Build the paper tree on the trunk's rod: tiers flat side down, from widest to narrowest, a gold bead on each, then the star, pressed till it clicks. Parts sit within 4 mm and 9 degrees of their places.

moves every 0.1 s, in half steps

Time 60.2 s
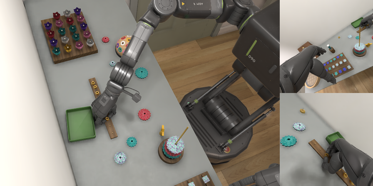C562 R491746348508599488427498432004t517532605i518559607m507543571r490540564l479539557e540676438 L593673279497600508592500539096t515512623i521394624m504394625r487393622l472396602e683668277

R502466501m500500497r500501497l500500498
R510438497e503466503
R522412491t500501500l500501499e507448505
R543400482e510440502
R562398471e514436497
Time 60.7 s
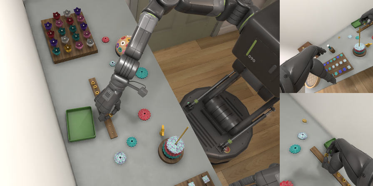C562 R495731346508599488426498432004t517533606i518559608m507543569r490541561l478540555e541667439 L593673279497600508592500539096t515512623i521394624m504394625r487393622l472396602e683668277

R574406466
R580408463
R580408463
R579408465
R581408466
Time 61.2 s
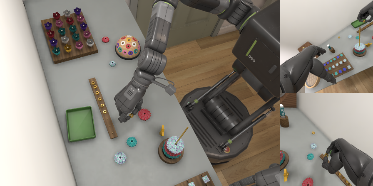C562 R515707336508599488426498432004t517533606i518559608m507543569r490541561l478540555e546652437 L593673279497600508592500539096t515512623i521394624m504394625r487393622l472396602e683668277

R581410466e531444473
R579410465
R580408463
R580410463
R581412464
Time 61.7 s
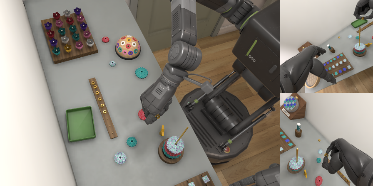C562 R535686327508599488427498432004t517533606i518559608m507543569r490541561l478540555e554640430 L593673279497600508592500539096t515512623i521394624m504394625r487393622l472396602e683668277

R584426463
R589448460
R584472463e539474457
R566494471e531482467
R540502483
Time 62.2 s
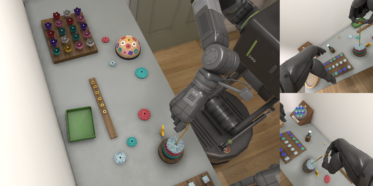C562 R553677318508599489427498432004t517533606i518559608m507543569r490541561l478540555e563632421 L593673278497600508592500539096t515512623i521394624m504394625r487393622l472396602e683668277

R519504494
hold
hold
hold
hold
R500508504
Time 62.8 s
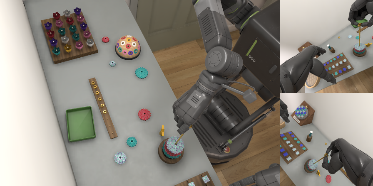C562 R555678317508599488427498432004t517533606i518559608m507543569r490541561l478540555e564632420 L593673279497600508592500539096t515512623i521394624m504394625r487393622l472396602e683668277

R500516506
R498526506499500497500
R499532504495500496500
R499544504486500486500
R500556504476500478500
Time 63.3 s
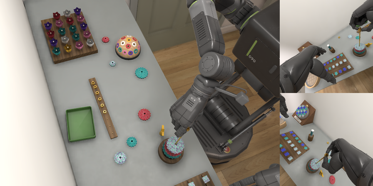C562 R555686317513598483426498432004t517533606i518559608m507543569r490541561l478540555e561634421 L593673279497600508592500539096t515512623i521394624m504394625r487393622l472396602e683668277

R498570506474500478500
R499584504479498482500
R501600503487498489500e473540503
R501612503
R503612503
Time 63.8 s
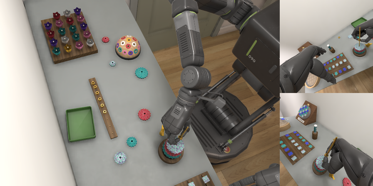C562 R555709317524593471427498432004t518533606i518559608m507543569r490541561l478540555e553644425 L593673279497600508592500539096t515512623i521394624m504394625r487393622l472396602e683668277

R501596503
R501568503
R500542504
R500518504
hold
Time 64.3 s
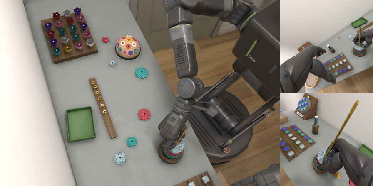C562 R555722317524593471427498432004t518533606i518559608m507543569r490541561l478540555e550651422 L593673279497600508592500539096t515512623i521394624m504394625r487393622l472396602e683668277

R501498503
hold
hold
R499496502i500499500
R498492506i500499500
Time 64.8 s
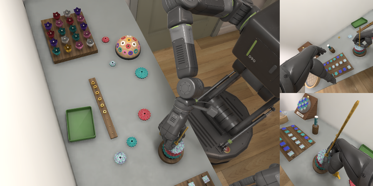C562 R555722317524593471427498432004t518533606i518559608m507543569r490541561l478540555e551651422 L593673279497600508592500539096t515512623i521394624m504394625r487393622l472396602e683668277

R487488517t500499500i500501500
R473482533t500498500i500502499e492492533
R455478554t500496501i500503499e488488557
R445474574500502500500t500493501i499508500m500500502r500500502l500500501e486488574
R447482591498514499500t499489500i499512500m500500504l500499502e488486585
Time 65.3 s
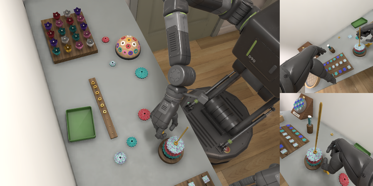C562 R546718328523593471426498433012t518527607i518565608m507543570r490541562l478540556e548649432 L593673279497600508592500539096t515512623i521394624m504394625r487393622l472396602e683668277

R456492601498526499500t498486503i498516501m500500504r500499503l501499503
R472504600499536497500t498489504i498514504m500500503r500500502
R482510596499540497500t498492504r500500502l500500502
R489514588498540499500m500500501r500500502
R491514582498540499500l500500501
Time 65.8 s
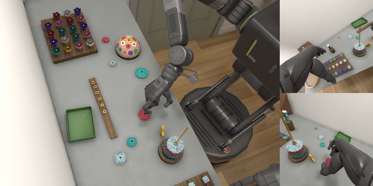C562 R540719349516592464411498455034t515513611i515581612m507543573r490541565l478539559e547648452 L593673279497600508592500539096t515512623i521394624m504394625r487393622l472396602e683668277

R491512578498540499500e494524547
R489512575501540498500e492528544
R489512575499540497500e496524539
R491512576499540497500
R491512578498542499500
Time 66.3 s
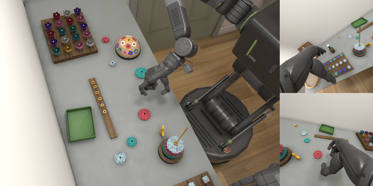C562 R537723369502591459400499491035t515513611i515581612m507543574r490540566l479539559e546653463 L593673279497600508592500539096t515512623i521394624m504394625r487393622l472396602e683668277

R490512579500540500500
R491514584500540500500e500528547
R488516591499540497500e503536555
R486520601499538497500e509542569
R484524607498532499500e518548585
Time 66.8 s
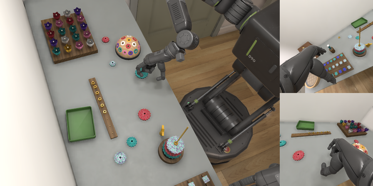C562 R533727390489591459403500524035t515513611i515581612m507543574r490540566l479539559e547660476 L593673279497600508592500539096t515512623i521394624m504394625r487393622l472396602e683668277

R480538601500520500500e523564594
R475550585e530572588 Le497502501
R475550557e524562562
R482542532 Le502496501
R491526512
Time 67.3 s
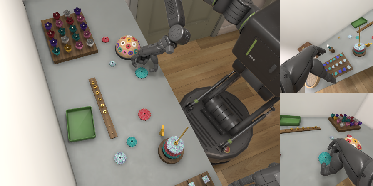C562 R527738406487591459405500530035t515513611i515581612m507543574r490540566l479539559e552674493 L593673279497600508592500539096t515512623i521394624m504394625r487393622l472396602e683668277

R497508501
hold
R502498501
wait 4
R503498499
hold
R503498499
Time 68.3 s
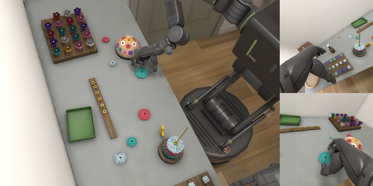C562 R527739406487591460405500530035t515513611i515581612m507543574r490540566l479539559e552674493 L593673279497600508592500539096t515512623i521394624m504394625r487393622l472396602e683667277

hold
hold
R499512502
R497524501
R497532501
R500526500
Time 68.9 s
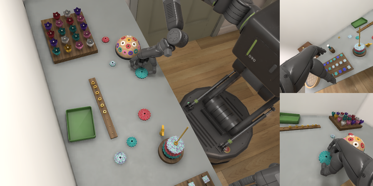C562 R527743406487591460405500530035t515513611i515581612m507543574r490540566l479539559e551676492 L593673279497600508592500539096t515512623i521394624m504394625r487393622l472396602e683667277

R502516501
hold
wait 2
Rt501501499i500499500
Rt500503500i500497500m500500499r500500498l500500499
Rt500502497i500498497m500500501r500500501l501500500
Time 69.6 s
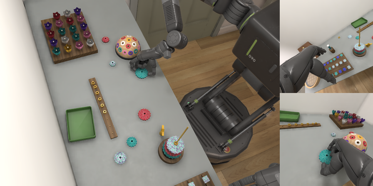C562 R527745406487591460405500530033t515514611i515580612m507543574r490540566l479539559e551677492 L593673279497600508592500539096t515512623i521394624m504394625r487393622l472396602e683667277

Rt500501500i500499500m499500500r500500499
Rt500501500i500499500m500500498r500500499l500500499
Rt500501500i500499500r500500497l500500498
Rm500500497r500500497
Ri500499499m500500497l500501498
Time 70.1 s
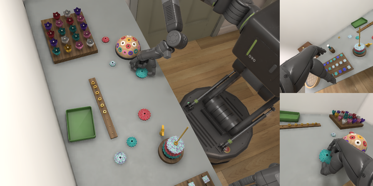C562 R527745406487591460405500530031t515515610i515579610m506543571r490540563l479539558e551677492 L593673279497600508592500539096t515512623i521394624m504394625r487393622l472396602e683667277

Rr500501498
hold
Rl501500499
R502496501
R502480501
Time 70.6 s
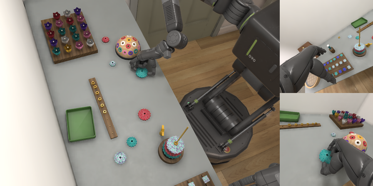C562 R527745406487591460405500530030t515515609i515578610m506543569r490541562l479540556e551677492 L593673279497600508592500539096t515512623i521394624m504394625r487393622l472396602e683667277

R503458497
R506430483500498500500
R512412466500496500500
R521410444500492500500
R526416424500486500500e479446437
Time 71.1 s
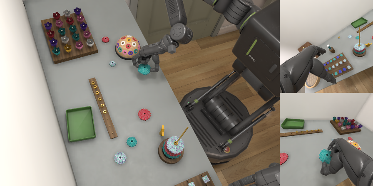C562 R529729400488590459404500528030t515515609i515578610m506543569r490541561l479540556e550671489 L593673279497600508592500539096t515512623i521394624m504394625r487393622l472396602e683667277

R530424413500482500500e478442428
R531424409500478500500e484440428
R531426411500478500500e487452431
R531422411500476500500e493452433
R530424413500474500500e498454435
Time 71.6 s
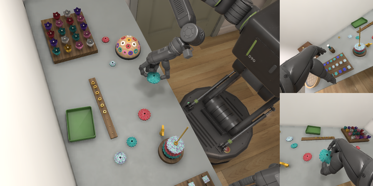C562 R536711378495591458401500510030t515515609i515578610m506543569r490541561l479540556e546657472 L593673279497600508592500539096t515512623i521394624m504394625r487393622l472396602e683667277

R530424413498474499500e502456437
R531424411498474499500e504458436
R531422411498476499500
R530424413500476500500
R531424411499478502500
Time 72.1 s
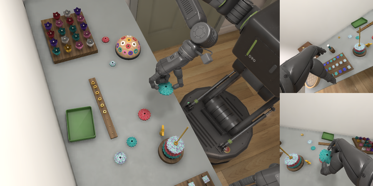C562 R544693356505591458401500489030t515515609i515578610m506543569r490541561l479540556e548647456 L593673279497600508592500539096t515512623i521394624m504394625r487393622l472396602e683667277

R530424413497482501500
R531426411498484499500
R530434407
R531448405500494500500e533470405
R530468402
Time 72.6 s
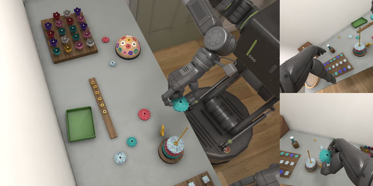C562 R551677333510591459402501478030t515515609i515578610m506543569r490541561l479540556e553640436 L593673279497600508592500539096t515512623i521394624m504394625r487393622l472396602e683667277

R526488407
R521502427
R512506451
R506504477
R503500492
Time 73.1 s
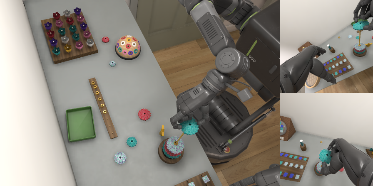C562 R555677316510591459403500478030t515515609i515578610m506543569r490541561l479540556e558639420 L593673279497600508592500539096t515512623i521394624m504394625r487393622l472396602e683667277

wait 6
R499498504
hold
hold
R500498504
hold
hold
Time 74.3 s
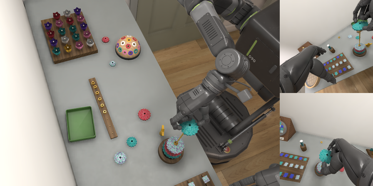C562 R555677316510591459403500478030t515515609i515578610m506543569r490541561l479540556e558639420 L593673279497600508592500539096t515512623i521394624m504394625r487393622l472396602e683667277

R500506504
R502516505
R502530505
R500542504
R500566504
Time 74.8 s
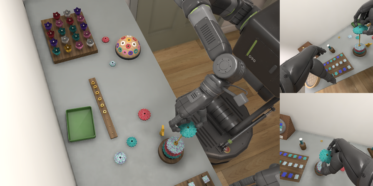C562 R555684317509591459403500478030t515515609i515578610m506543569r490541561l479540556e557641420 L593673279497600508592500539096t515512623i521394624m504394625r487393622l472396602e683667277

R499588504
R501608503
R501616503
R503612503
R501596503e489540483
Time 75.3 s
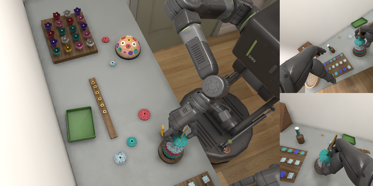C562 R555710317510591459403500478030t515515609i515578610m506543569r490541561l479540556e552652417 L593673279497600508592500539096t515512623i521394624m504394625r487393622l472396602e683667277

R501566503
R501540503
R500520504
hold
hold
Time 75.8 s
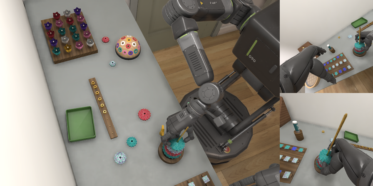C562 R555718317509591459403500478030t515515609i515578610m506543569r490541561l479540556e551656416 L593673279497600508592500539096t515512623i521394624m504394625r487393622l472396602e683667277

hold
R501494503
R501492503t500499502i500501502m500500501r500500501l500500501
R501488503t500497504i500504504m500500503r500500502l500500502
R499484502t500495504i500505505m500500505r500498503l500499504
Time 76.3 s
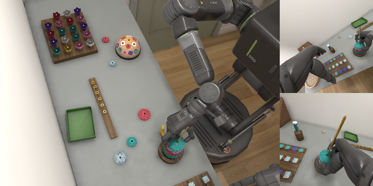C562 R556717317510591459403500478034t515513612i515581613m506543571r490541563l479540557e551656416 L593673279497600508592500539096t515512623i521394624m504394625r487393622l472396602e683667277

R499480502t500495504i500504504r500499503l500499503
R499478502r500500502
R500482504
R500486504r500500501
R501492503
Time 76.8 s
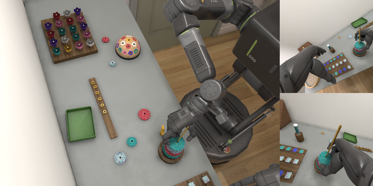C562 R555713317509591459403500478039t515509615i515584616m506543574r490540566l479539559e552654416 L593673279497600508592500539096t515512623i521394624m504394625r487393622l472396602e683667277

hold
hold
hold
R496490522t500503496i500497496
R490484543t501508491i501492491
R478474573t501512492i501489492
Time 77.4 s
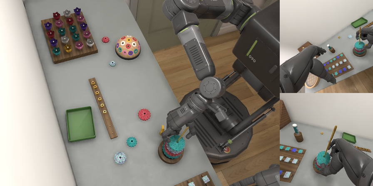C562 R555712320509591459402500478034t515513611i516580612m506543574r490540566l479539559e551653420 L593674278497600508592500539096t515512623i521394624m504394625r487393622l472396602e683667277

R466476586500504500500t501511495i501490496
R441490585506512500500t501510498i501491499
R421510569513520500500t502508500i501495500e489498547
R405528550517528500500t501506500i501495500e494506517
R401536536519534501500t499496500i500498499e497512490
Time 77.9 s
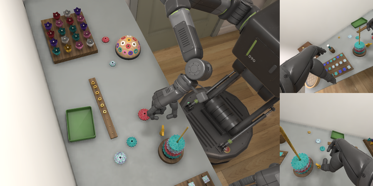C562 R539712337505593464401501490013t517527607i517568608m506543574r490540566l479539559e547652434 L593674279497600508592500539096t515512623i521394624m504394625r487393622l472396602e683668277

R404538531521536501500t499501498i501491497m500500498r500501498l500500498e501512475
R405538531521536501500t500499500i500498500m500501500r500501500l501500500e500520466
R403540532521536501500t501503500i500500501m500500501r500500501l500500501e500522464
R397540532521536501500t501502499i500499500m500500501r500500501l500500501e500530464
R397542532518530502500t501502500i500501500
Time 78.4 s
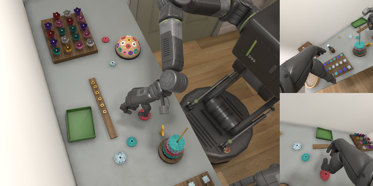C562 R515722345496598481402500520011t517528606i518564607m506543574r490540566l479539560e547657427 L593673279497600508592500539096t515512623i521394624m504394625r487393622l472396602e683668277

R398546535514522503500t500501500i500501500
R407554538508514503500t500500501
R420558539502506501500
R443554532
R465544526
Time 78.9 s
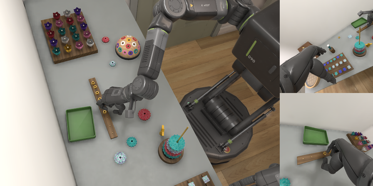C562 R494735353494599488405498530010t517529606i518565607m506543574r490540566l478539559e544667425 L593673279497600508592500539096t515512623i521394624m504394625r487393622l472396602e683668277

R486524514
hold
hold
hold
hold
R492510505
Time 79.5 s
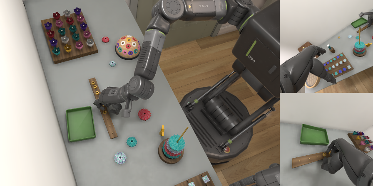C562 R492739355494599487405498530010t517529606i518565607m506543574r490540566l478539559e544669426 L593673279497600508592500539096t515512623i521394624m504394625r487393622l472396602e683668277

R483524506
R483534506
R492532505
R499520504
R501508503
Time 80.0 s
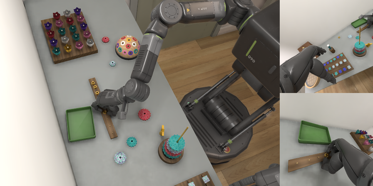C562 R489746356494599487405498530010t517529606i518565607m506543574r490540566l478539559e543673425 L593673279497600508592500539096t515512623i521394624m504394625r487393622l472396602e683668277

hold
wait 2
Rt500505500i500496500
hold
Ri500495500
Ri500495500
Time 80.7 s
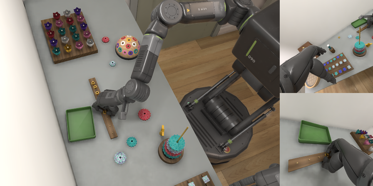C562 R489746355494599487405498530005t517533606i518562608m506543574r490540566l478539559e543673425 L593673279497600508592500539096t515512623i521394624m504394625r487393622l472396602e683668277

Rt500499500i500500501
Rt500499499i500499499m500500499r500500499l501500499
Rm500500497r500500497l501501498
Rt501502499i501497499l501500497
R501488503m500500497r500500497
